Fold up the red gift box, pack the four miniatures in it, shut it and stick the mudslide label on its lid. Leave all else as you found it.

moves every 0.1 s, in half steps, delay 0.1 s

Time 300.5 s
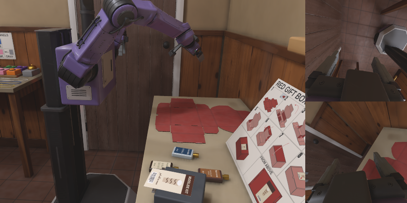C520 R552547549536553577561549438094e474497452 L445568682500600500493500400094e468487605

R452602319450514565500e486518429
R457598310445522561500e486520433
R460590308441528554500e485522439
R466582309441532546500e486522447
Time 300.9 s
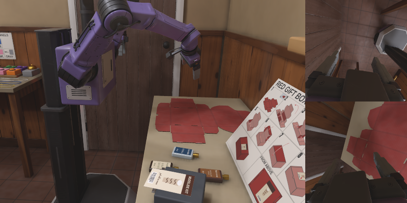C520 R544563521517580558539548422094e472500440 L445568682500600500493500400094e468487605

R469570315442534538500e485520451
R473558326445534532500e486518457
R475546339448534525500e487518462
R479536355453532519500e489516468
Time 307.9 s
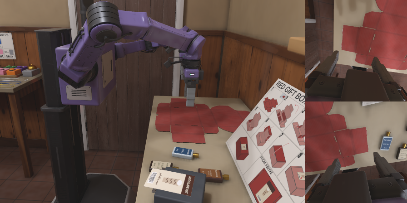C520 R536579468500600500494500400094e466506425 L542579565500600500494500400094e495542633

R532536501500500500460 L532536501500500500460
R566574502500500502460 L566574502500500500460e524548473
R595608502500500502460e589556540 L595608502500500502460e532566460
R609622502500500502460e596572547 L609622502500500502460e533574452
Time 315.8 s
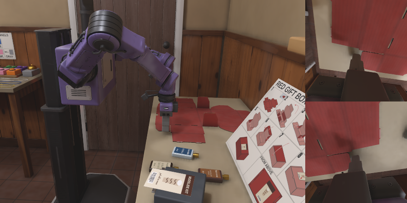C520 R514615472500600500495500400000e468512421 L520615568500600499495499400000e485560644

hold
hold
hold
R499512504 L498512498
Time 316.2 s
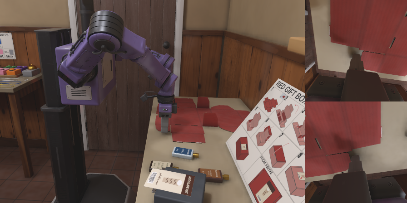C520 R514615472500600500495500400000e468512421 L520615568500600499494499400000e485560644

R499520510 L497520493
R498520516 L496520487
R501510520 L498510484
R502498516500500500500 L500498486
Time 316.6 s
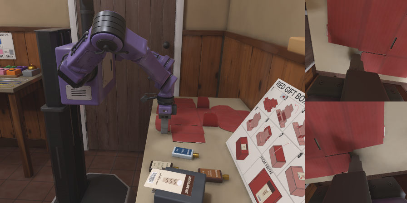C520 R514617474500600500495500400000e470512422 L519617567500600500494500400000e485561644

R502488510502500500500 L500488488
R504478511512500500500e478508474 L500476486488500500500
R502466514525500498500e463522452 L498466484476500500500
R499458522531500498500e456528443 L495458479467500501500
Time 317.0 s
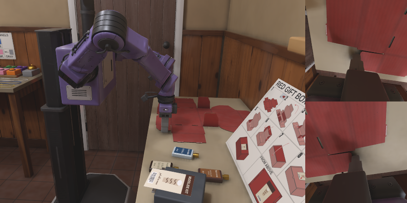C520 R514614475500600503495503400000e468513421 L519614566500600497494497400000e485560644

R500456526531500498500 L496456475469500502500
R500460540522500499500 L496458461477500503500
R502464555 L496464447
R503472573 L494472428494500501500e547498456
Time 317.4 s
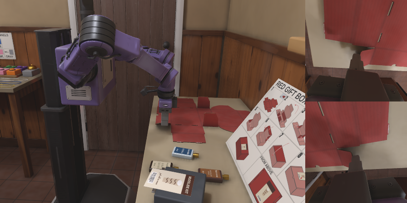C520 R514608478501599514495514401000e464515415 L519608563500599485495485401000e483559647

R505484590502500500500 L495486414498500502500e559504442
R509496592502500500500 L497494411e560508438
R505506592504500499500 L495504410496500499500
R502526585508500499500e553504550 L493524414492500499500
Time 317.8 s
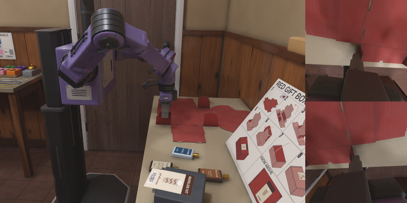C520 R515605491501599515495515401000e469510423 L518605550499599484495484401000e491559639

R503540575510500499500e552516544 L496540420490500501500
R503548561e547522537 L497548437
R503548547506500499500 L497548453
R500534528 L498534471
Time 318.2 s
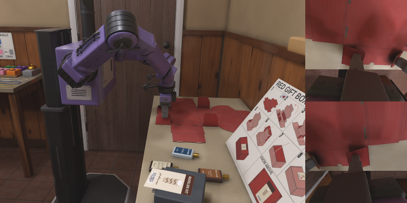C520 R515612503501598519494519402000e479512432 L518612537498598480495480402000e497564629

hold
R499506506 L499506494
hold
R500504502 L498502500498500500500
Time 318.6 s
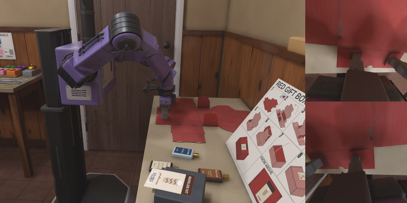C520 R515614505501598520495520402000e480513434 L518614535499598480495480402000e498565628

hold
L498502500
hold
L500502500
R501504504 L502502500
R503504505
hold
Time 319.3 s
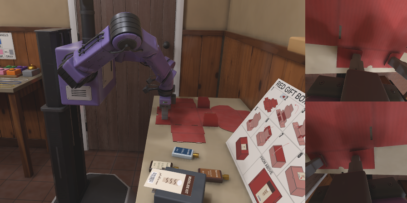C520 R515614505501598520495520402000e480513434 L518614535499598479495479402000e498565628

R503490494 L502490510
R501468478498500500500 L504468527502500500500
R499448453494500501500 L505448549508500499500e488466527
R494438428486500500500 L504438571514500498500e480456538
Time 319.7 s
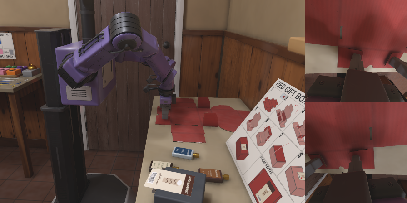C520 R516613504501598520495520402000e479512433 L518613537499598479495479402000e497564629

R493446408480500501500e445474460 L503446589522500499500e476456539
R494464392473500502500e448478466 L505464606526500500500e471458544
R515480401474478500500e472498474 L493480600527524498500e470470540
R550492424478436499500e506522485 L468492580523566495500e470488536
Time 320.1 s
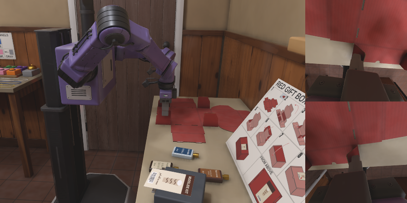C520 R515604492501599511494511401000e471508427 L519604549500599488495488401000e494557635

R584500464484398498500e542544502 L442500548517606494500e476506525
R600508505488374498500e569558522 L426510521511630496500e484522516
R602514548494366497500e583562543 L423520501506640499500e493532503
R594516589503366494500e587566557 L425526487504644501500e501540494
